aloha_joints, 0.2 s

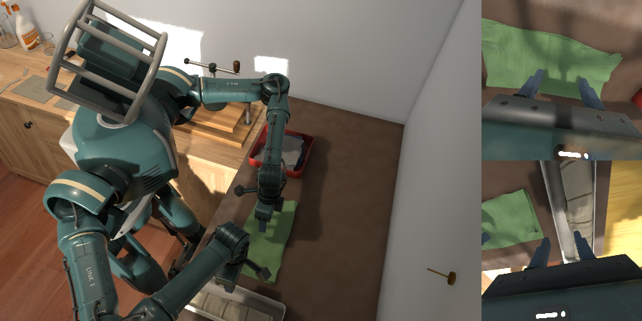R joints 95 49 -97 119 -88 85 70, 387 -176 116, -1 1 -100, 0 -100 -1, 46. L joints 90 26 -102 105 87 -80 79, 410 64 59, 0 2 -100, 1 100 2, 69. Torso joints 396. Base. Camera 529 -540 1017, -21 63 -75, 95 33 1
[1.575, 0.449, -1.778, 1.836, 1.514, -1.389, 1.383, 0.63, 1.662, 0.860, -1.702, 2.083, -1.540, 1.482, 1.221, 0.42, 0.396, 0.000, 0.000, 0.000]

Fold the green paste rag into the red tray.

[1.551, 0.397, -1.776, 1.776, 1.502, -1.375, 1.380, 0.65, 1.676, 0.939, -1.708, 2.060, -1.531, 1.492, 1.113, 0.42, 0.396, 0.000, 0.000, 0.000]
